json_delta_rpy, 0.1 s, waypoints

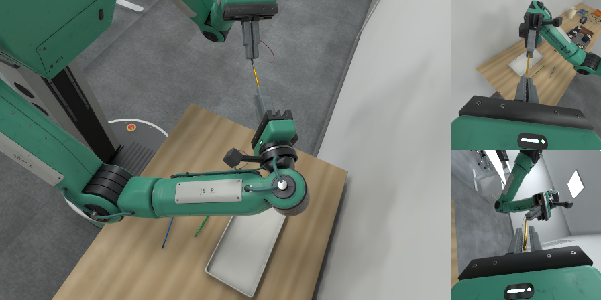R 584 20 311, -58 82 2, 9 4 99, 16. L 522 112 328, 46 -64 -62, -82 -58 0, 3. Camera 655 -363 754, -16 47 -87, 90 44 7

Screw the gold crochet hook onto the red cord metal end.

{"right": {"position": {"x": 0.1, "y": 0.2, "z": -0.9}, "rotation": {"roll": 6.4, "pitch": -8.5, "yaw": -0.8}}, "left": {"position": {"x": -0.2, "y": -0.1, "z": 0.0}, "rotation": {"roll": -0.2, "pitch": -0.2, "yaw": 0.5}, "grip": 0.00}}
